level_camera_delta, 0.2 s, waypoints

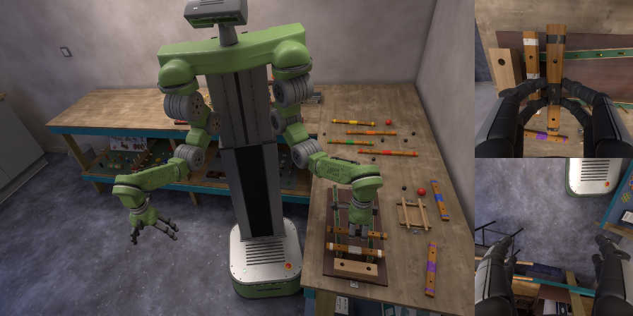R -428 810 619, 0 100 0, 100 0 2, 126, tips 18 -74 147, 18 74 147, -18 74 147, -18 -74 147. L 276 858 590, 0 100 0, 28 0 96, 18, tips 18 18 146, 18 -17 146, -18 -17 146, -18 18 146. Base. Camera 955, -10 62 78, 99 15 0

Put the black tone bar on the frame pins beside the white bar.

R501500500500500500500 L498514499500501500486t500486494i500521490m500520491r500479491
